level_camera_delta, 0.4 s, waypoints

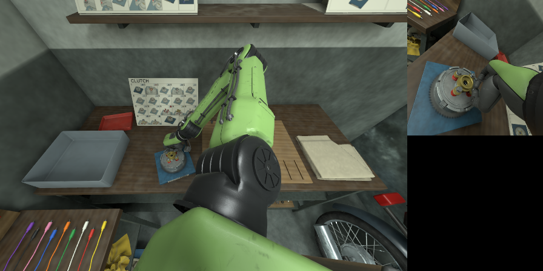R -152 605 373, 1 100 6, -99 0 15, 0, tips 17 35 106, 19 55 108, 7 44 65, -10 41 57. Base. Head -66 52. Camera 698, 0 79 61, 100 0 0

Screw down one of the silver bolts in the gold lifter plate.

R502500500488530498500t501507497i502492496m500500498r500501499 B500500500
